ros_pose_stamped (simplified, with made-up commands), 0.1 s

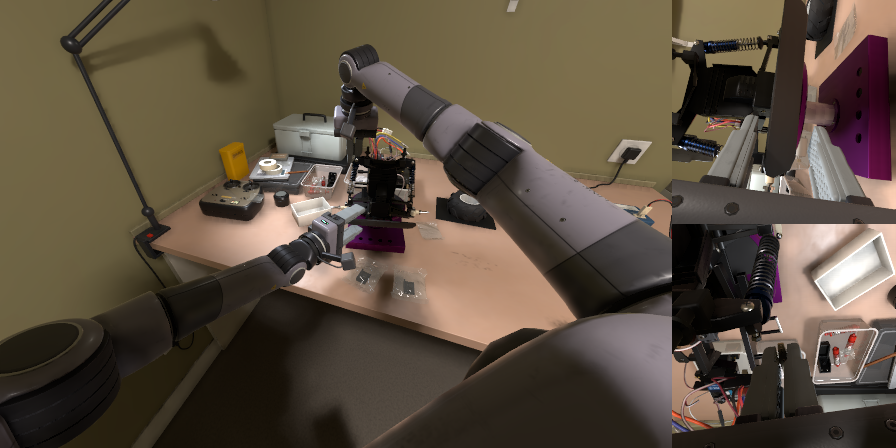R 656 -336 210, 27 -15 -95, 48 88 0, 9. L 529 -278 109, 37 -93 -4, 1 5 -100, 48. Camera 136 -37 449, 71 -34 -61, -43 -90 0
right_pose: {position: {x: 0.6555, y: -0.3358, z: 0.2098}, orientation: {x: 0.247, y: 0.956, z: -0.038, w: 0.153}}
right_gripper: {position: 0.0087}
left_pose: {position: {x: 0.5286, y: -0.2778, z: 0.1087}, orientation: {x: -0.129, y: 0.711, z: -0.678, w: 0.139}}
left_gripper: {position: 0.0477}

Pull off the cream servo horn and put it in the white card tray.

right_pose: {position: {x: 0.6785, y: -0.2993, z: 0.2035}, orientation: {x: 0.180, y: 0.963, z: -0.044, w: 0.196}}
right_gripper: {position: 0.0000}
left_pose: {position: {x: 0.5240, y: -0.2666, z: 0.1077}, orientation: {x: -0.129, y: 0.710, z: -0.678, w: 0.139}}
